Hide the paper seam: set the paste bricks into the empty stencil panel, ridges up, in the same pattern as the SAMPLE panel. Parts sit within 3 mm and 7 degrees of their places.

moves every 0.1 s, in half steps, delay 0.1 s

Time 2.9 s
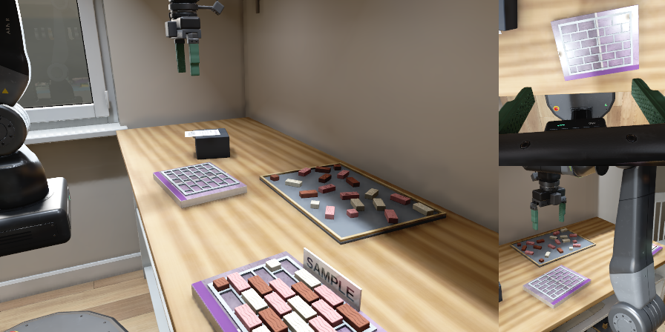C518 R460517496500600500541500409110e373435473

hold
B500497500
B502488500
R499498498 B503476500
R502500495 B505465500
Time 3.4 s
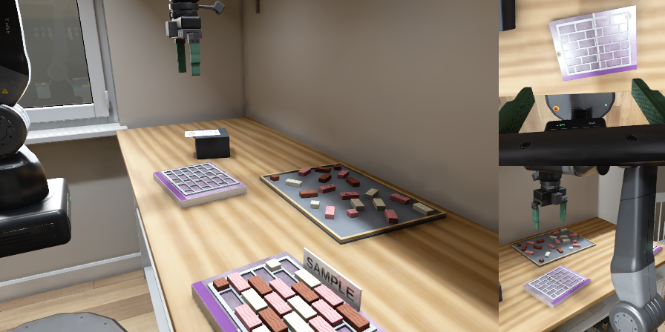C518 R461517494500600500541500409110e374435471

B506455501
B507447501
B508441501
B509437500
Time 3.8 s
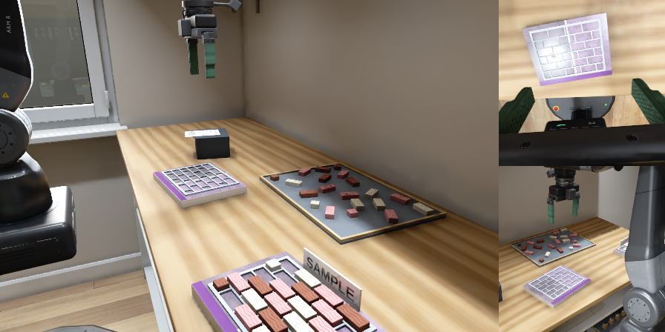C518 R472517476500600500541500409110e384435456

B509436501
B508437501
B508440501
B508445500
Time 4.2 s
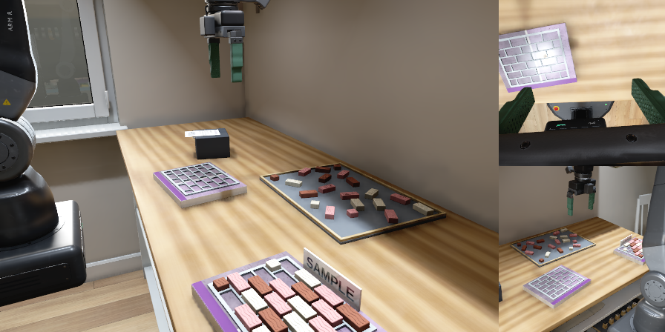C518 R487517452500600500542500409110e399435432

B507452500
B505461500
B503471501
B502483501
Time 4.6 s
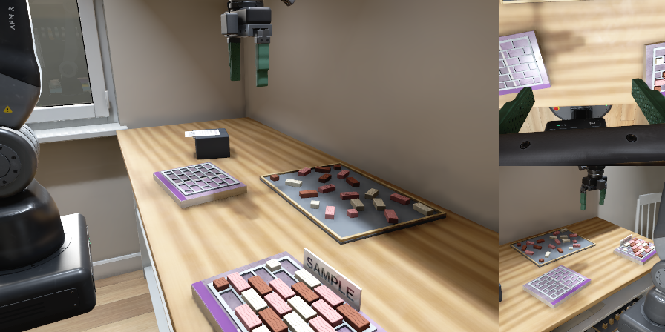C518 R498517435500600500542500409110e411435414

hold
hold
hold
hold
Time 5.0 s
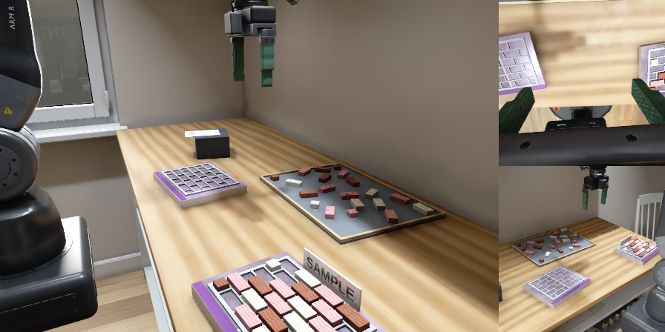C518 R499517434500600500542500409110e413435410

hold
hold
R511506500500500500460
R524514500500500500460
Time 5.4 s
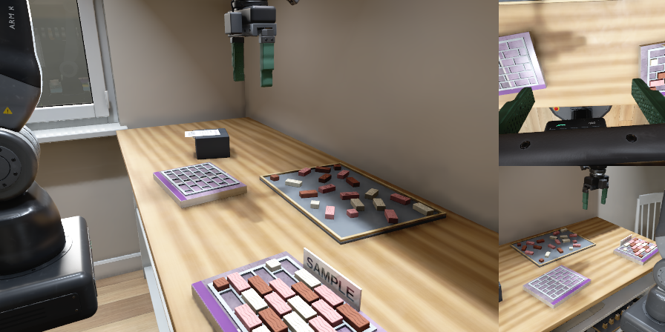C518 R499517434500600500542500409110e413435410

R544528500501502497460
R562538501501502497460
R575546502501502497469
R580550502500504496500
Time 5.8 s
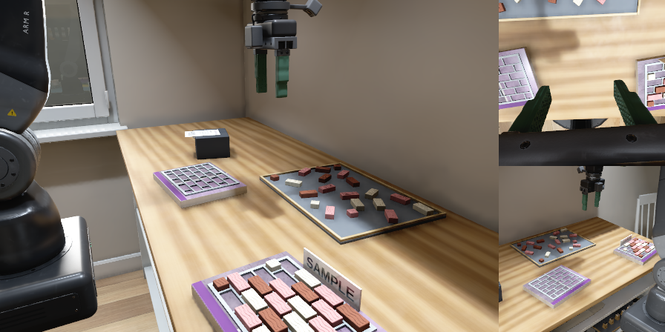C518 R511524434501600500541500409068e422438413

R582550503
R584550502502502495500
R584552502
R581550501503502497500
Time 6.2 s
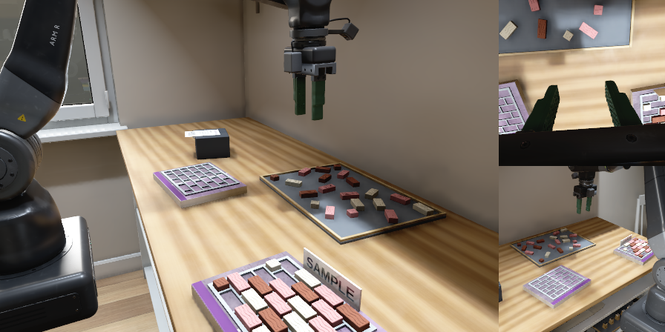C518 R529535435503600501539500408051e439445418

R583550500502504495500
R583550500
R582550503500502496500
R582550503500502496500
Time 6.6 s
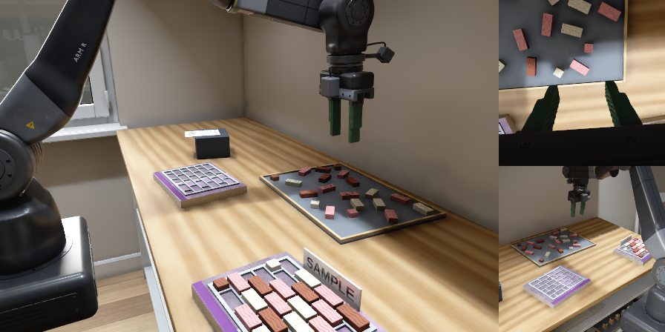C518 R548547435505600502537500407051e456455422

R584550502502502495500
R584550502502502495500
R582552503
R581554501501504497500
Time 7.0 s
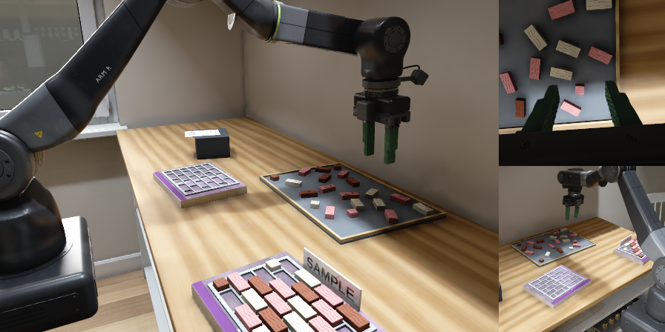C518 R567558436508600503536500407051e472470425

R581562501502504495500
R580566502502502495500
R570566504502502495500
R558560503
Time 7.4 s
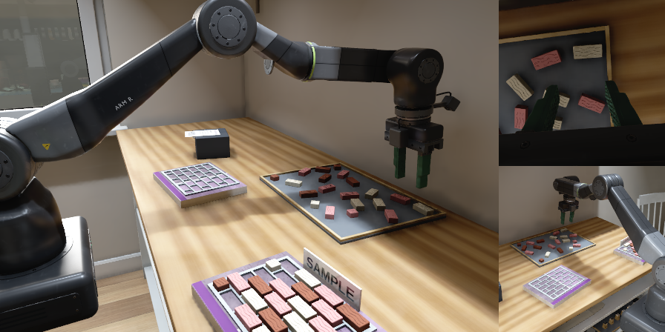C518 R584572436510599504534500406051e487492426

R536542502501502497500
R517526499
R504508500
hold
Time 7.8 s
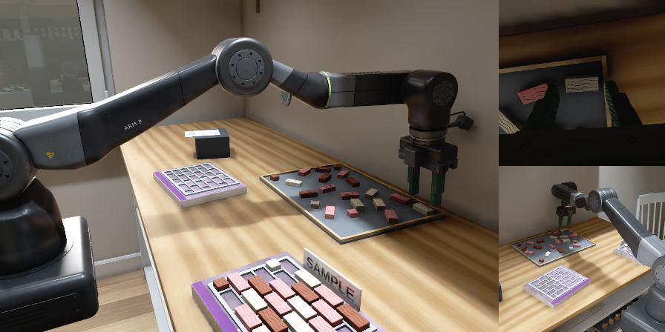C518 R592581436511599504533500405051e493508427

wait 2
R497498499
hold
R496496500
hold
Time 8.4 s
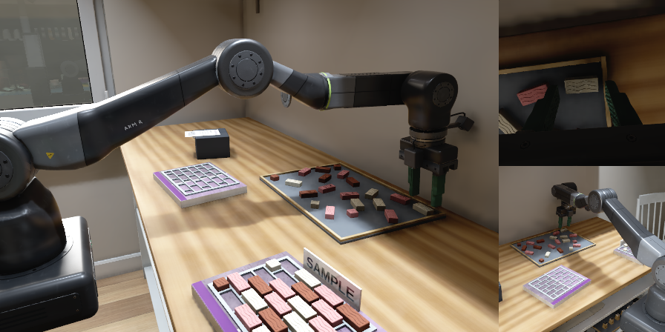C518 R592581436511599504533500406051e494509427

hold
hold
R497506499
R497514499
R497518499
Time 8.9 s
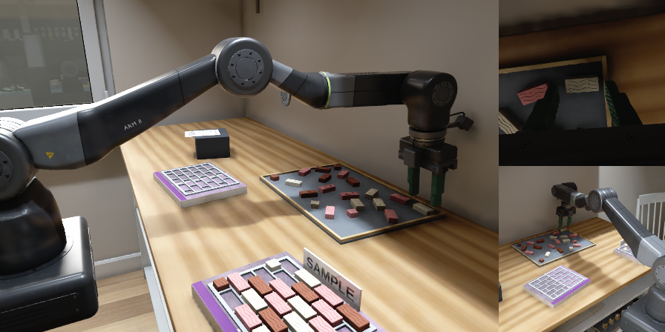C518 R591581436511599504533500406051e493508427

R498516501
R498512501
R496508500
hold
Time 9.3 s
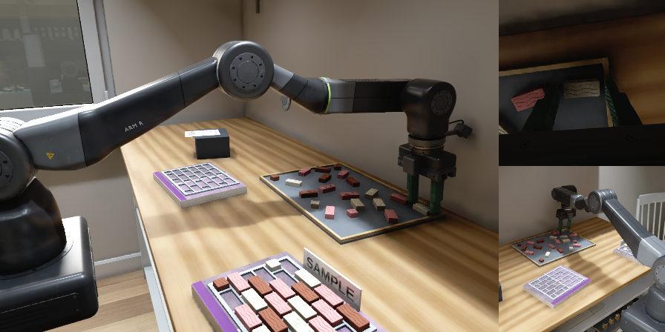C518 R592585436511599504533500406051e494510427

hold
R498498501
R498498501499500498460
R498498501499500498460
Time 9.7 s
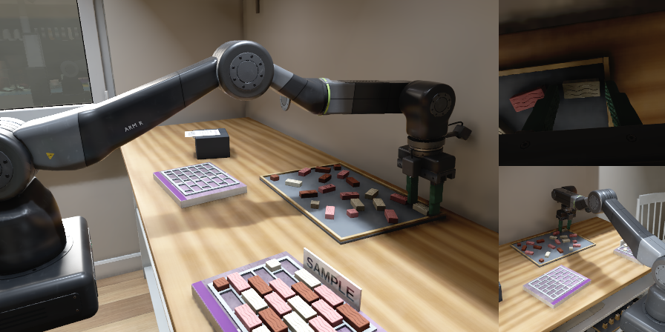C518 R591586436511599504533500405051e494510427

R498498501500500500460
hold
R497498499500500500460
hold
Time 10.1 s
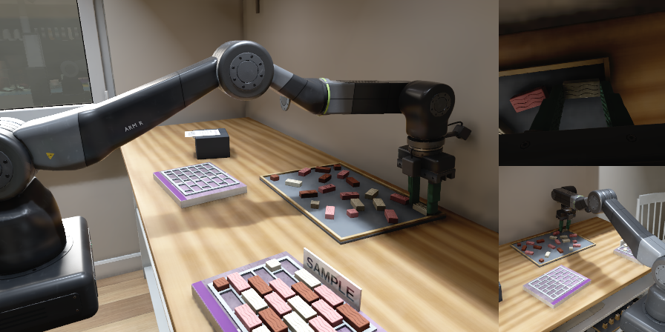C518 R591586436511599504533500406040e494510427

hold
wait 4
R498482501
R496466502
R485450505
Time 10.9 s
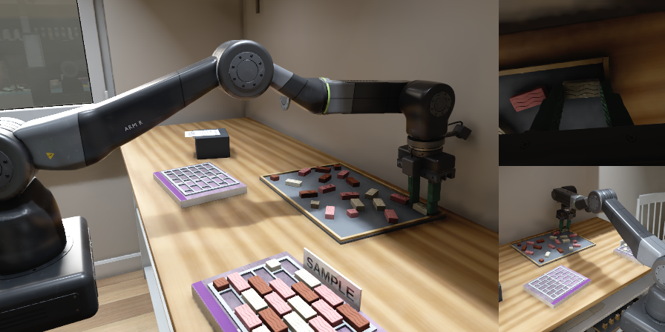C518 R591585436511599504533500406040e494509427

R466446508500498500500
R442456517
R421474524500496500500
R404488529
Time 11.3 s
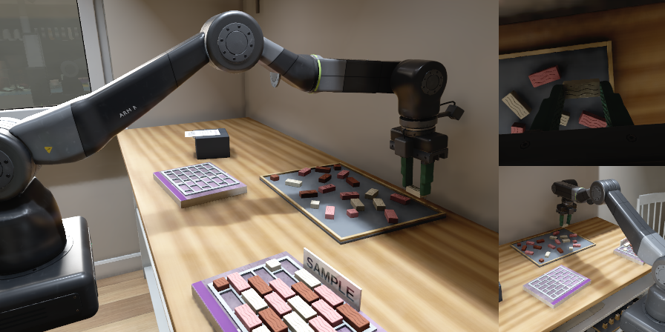C518 R585575438512599504534500406040e488495427

R396494531500496500500
R394498532501494502500
R394498532
R394498532499496503500
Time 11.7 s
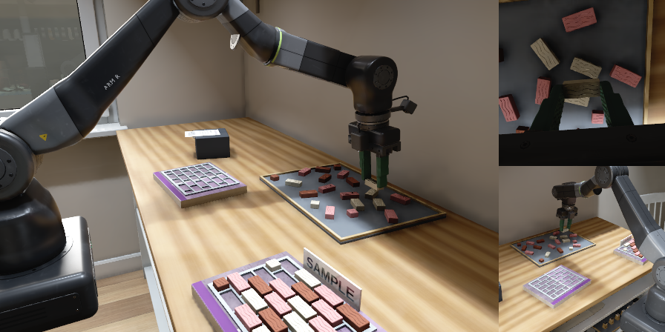C518 R563574445512599505537500407040e474475430

R393496530498496501500
R393498530500496500500
R394498532500496500500
R394498532501496502500
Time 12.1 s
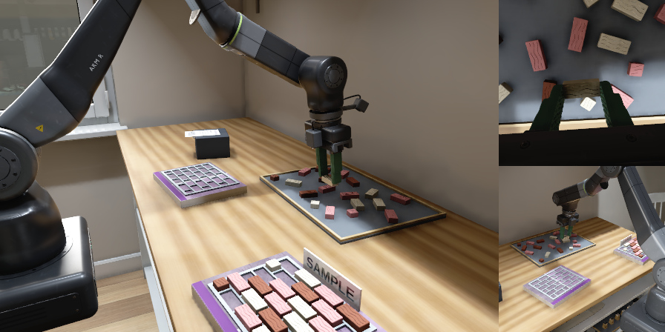C518 R540573452511599505539500408040e460461432

R394496532501496502500
R394498532500496500500
R394498532500494500500
R395498529
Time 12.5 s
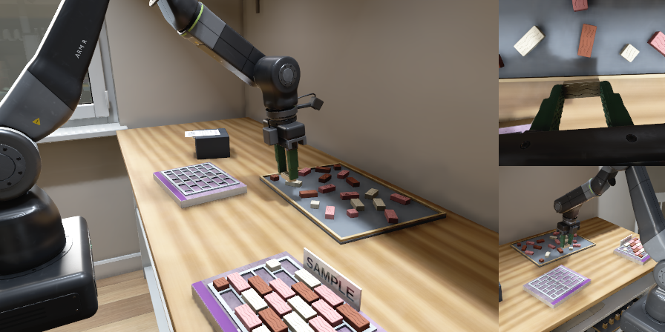C518 R517573459511599505542500409040e446452434

R395498529501496502500
R394500532501496502500
R394500532501496502500
R396504531500496500500
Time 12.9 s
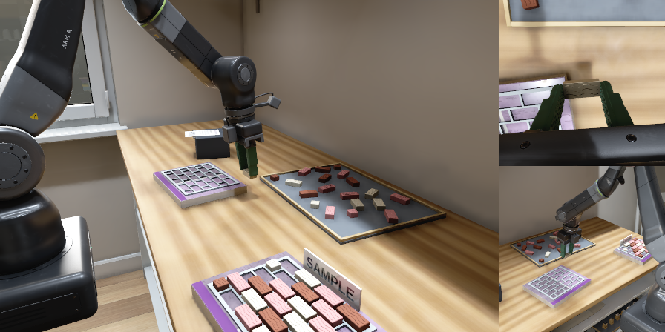C518 R494573466511599505545500411040e432446435

R399510529500496500500
R410514524501496502500
R427514519501496502500
R453512512
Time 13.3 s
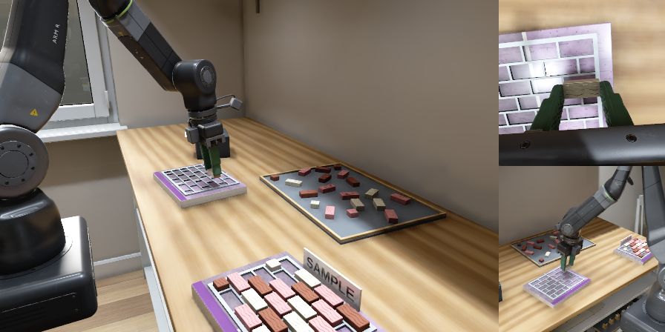C518 R473575472511599505548499412040e421443437

R476508506
R490504502
hold
hold
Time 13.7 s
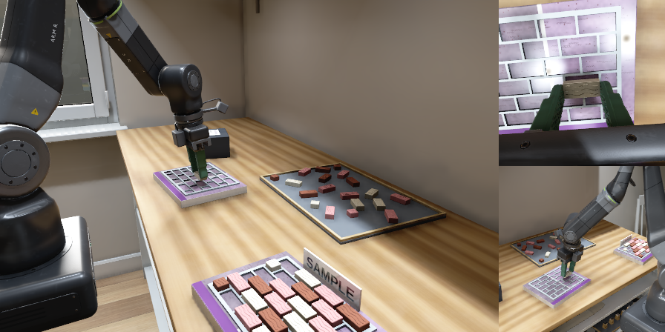C518 R466577474511599506549500413040e419443438

hold
hold
hold
R501500497
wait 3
R502506499
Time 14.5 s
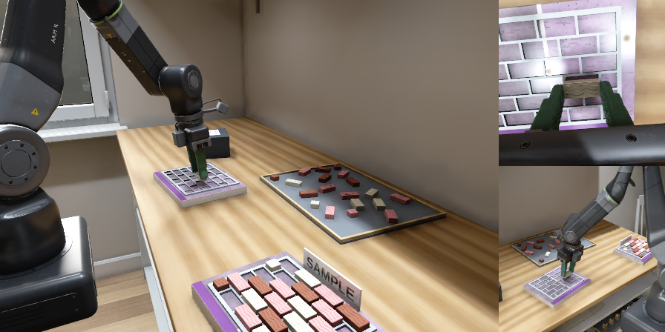C518 R466577474510599506549500413040e419443439

R502514499
R501514497
R499510498
R499508498
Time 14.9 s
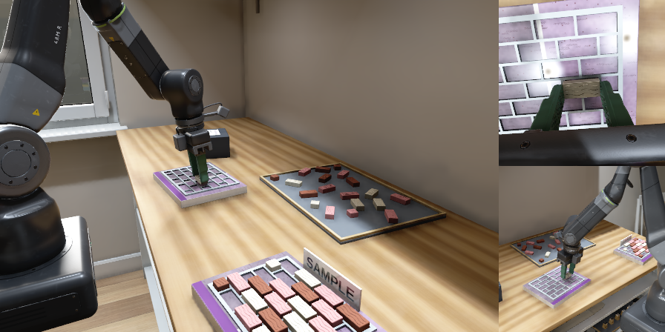C518 R467580474510599506549500413040e420444440

R500508500
R500506500
R500504500
hold
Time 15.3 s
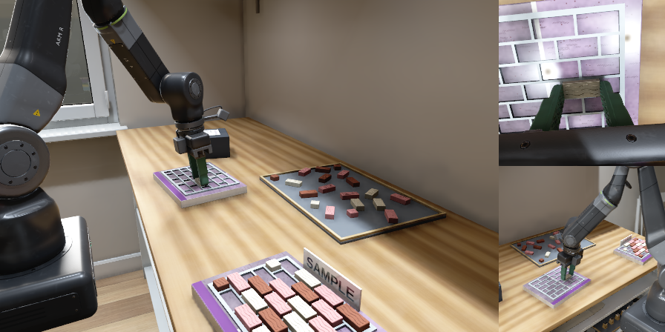C518 R466582474510599506549500413040e421445442

hold
R499500498500498500511
hold
hold
hold
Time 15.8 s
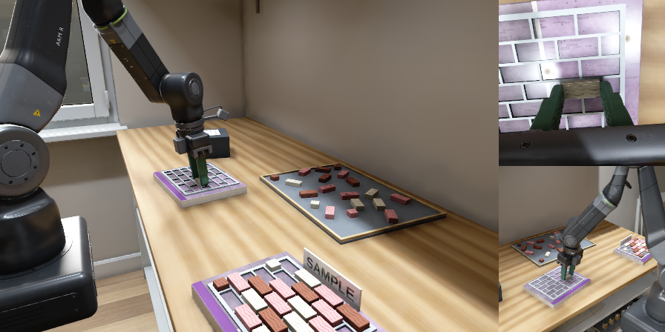C518 R466582474510599506549500413040e421445442

hold
hold
R500494500
R500486500
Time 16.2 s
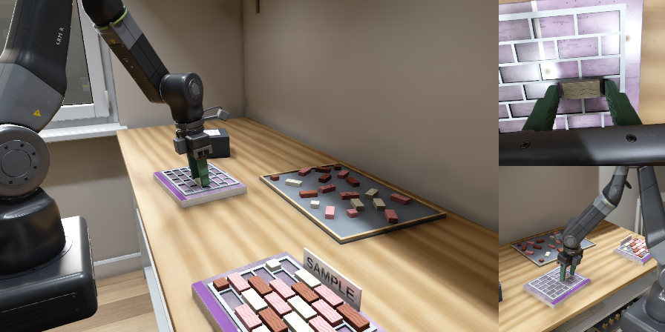C518 R466582474510599505549500413051e421445442

R508474494502502499500
R522466486500504500500
R544470476499506503477
R566482466500506504500
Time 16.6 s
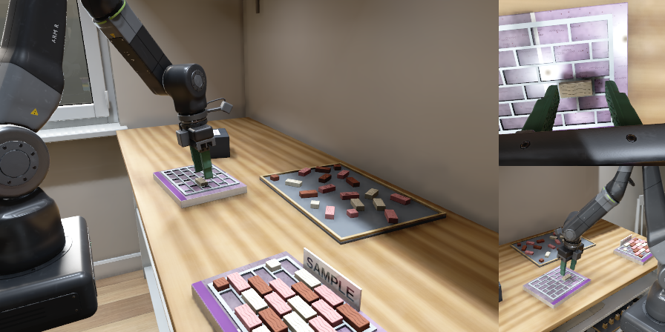C518 R470576472510599505548500412051e420443438

R583490459500508504500
R592496455499508503500
R597498453496508502500
R597498453497508503500
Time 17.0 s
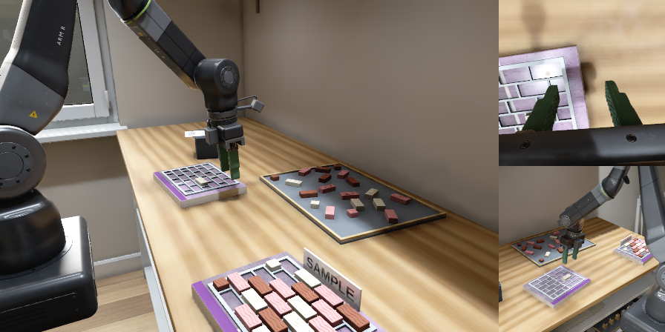C518 R488574463507600505543501410051e429445435

R597498453499510503500
R597498453498510501500
R597498453498508501500
R595498454499508503500
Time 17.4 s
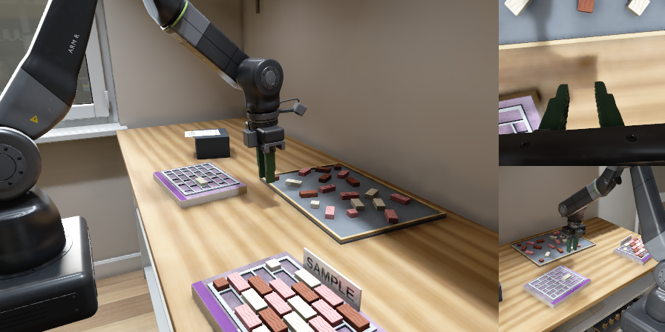C518 R510574453505600503536501407028e442450432

R595500454497508503500
R597502453497508503500
R595506454499510503500
R594514454498510501500
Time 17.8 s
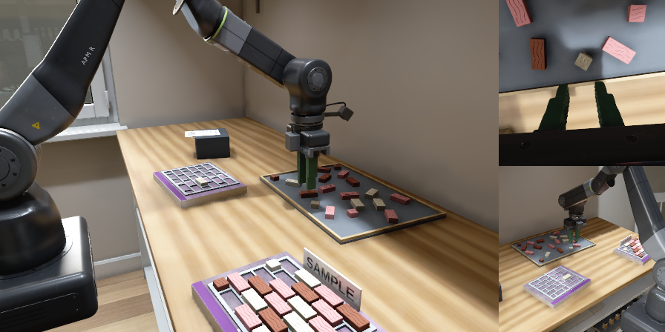C518 R532575443502600502530501405028e457458429

R586520458496508502500
R575524462498508501500
R554522474498506501500
R528518485
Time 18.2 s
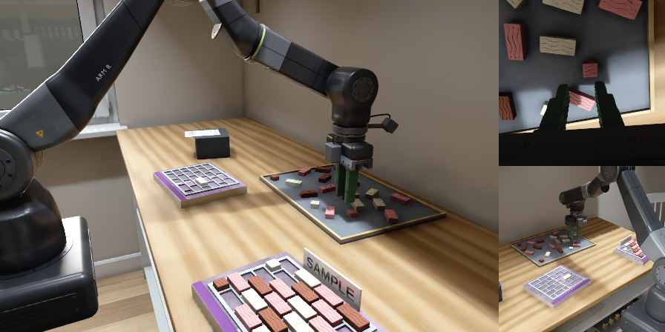C518 R550580435500600500524500403028e470469427

R513510494
hold
hold
hold
hold
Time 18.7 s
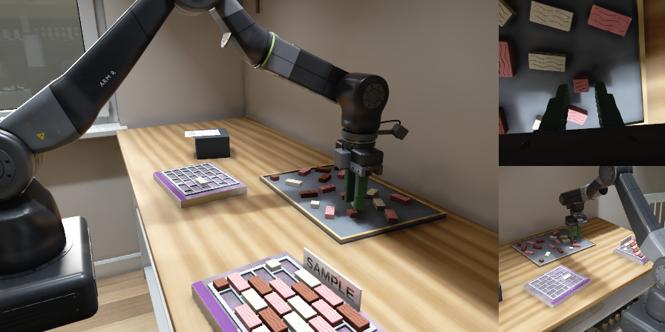C518 R553582433500600500524500403028e474474426

hold
R496498502
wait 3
R498506501500502500500
R497514499
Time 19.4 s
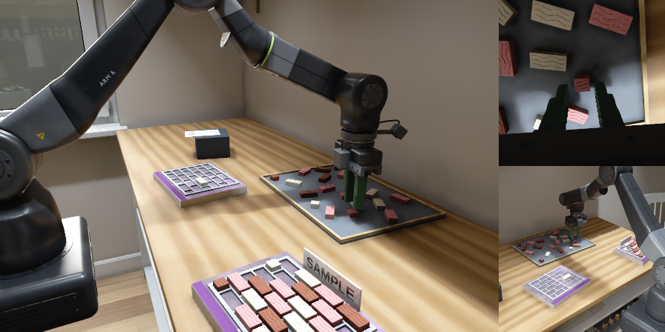C518 R552582434500600500524500403028e474473426

R497518499500502500500
R497516499
R498512501
R498508501
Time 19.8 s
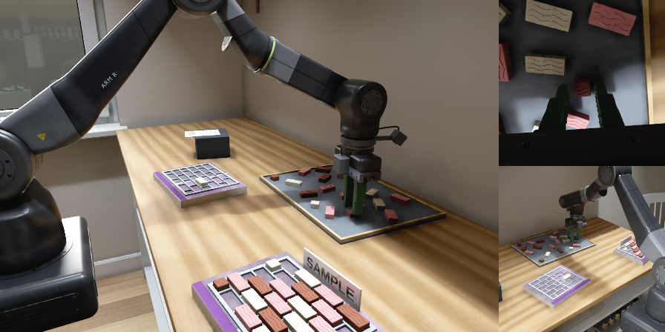C518 R552585433500600500522500403028e475475427

R498504501
hold
hold
R497498499500500500472
hold
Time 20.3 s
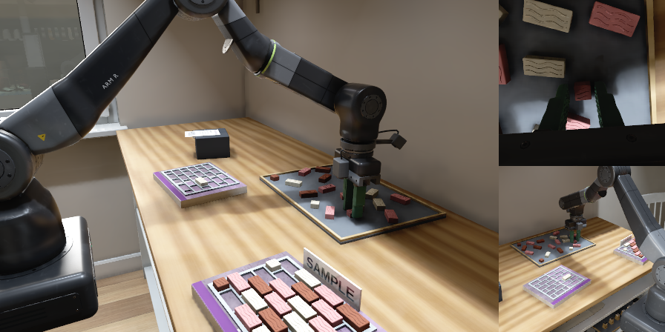C518 R552587434500600500522500403028e476476427

hold
hold
hold
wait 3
R498482501
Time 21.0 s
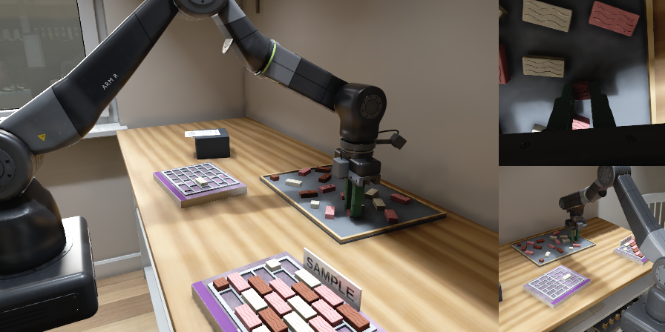C518 R552587434500600500522500403017e476476427

R496466502
R485452505500498500500
R466448508500496500500
R444456516500494500500
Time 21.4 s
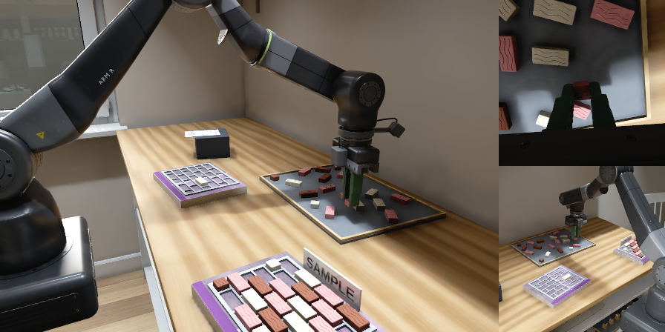C518 R550579434500600500523500403017e473472426

R423474523500492500500
R406490529500492500500
R396496531500492500500
R391496531501492502500
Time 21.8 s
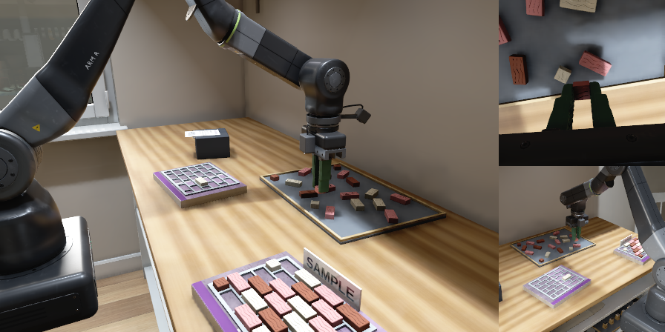C518 R533575440501600500529500404017e461461427

R393496530501490502500
R394498532501490502500
R394498532500492500500
R393498530500492500500
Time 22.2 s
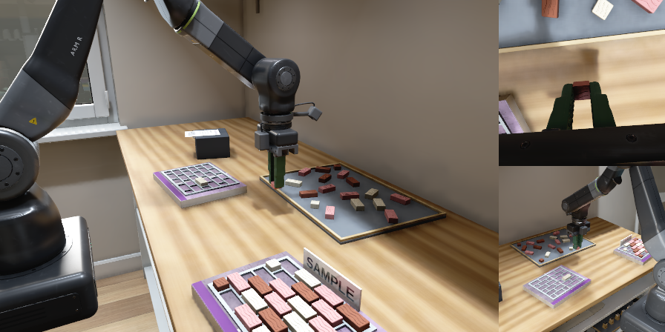C518 R509574447500600500535500406017e447452429

R391498531501490502500
R394498532501490502500
R394500532501492502500
R395504529500492500500
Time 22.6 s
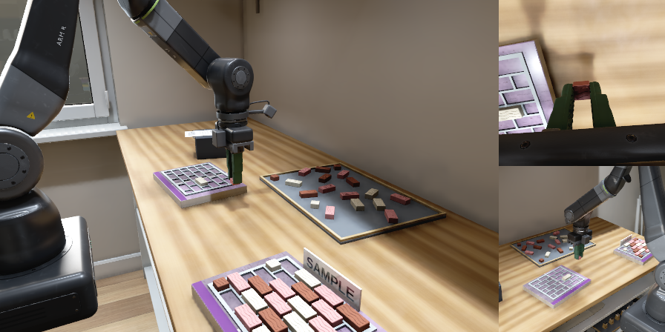C518 R486574454500600500542500409017e433445431

R397510528500492500500
R409514527501492502500
R426514522501492502500
R453512512501494502500
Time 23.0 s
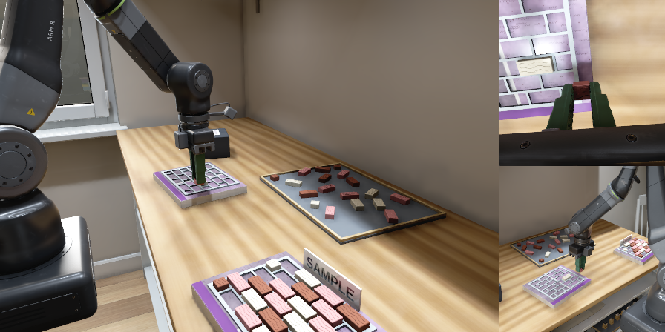C518 R465577460500600500547500412017e422442432

R476508506
R492504501
hold
hold
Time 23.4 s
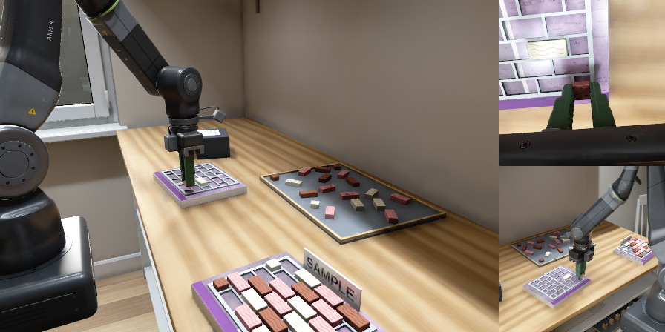C518 R461578461500600500549500413017e419441434

hold
hold
hold
R501500497
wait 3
R498506501
R498514501
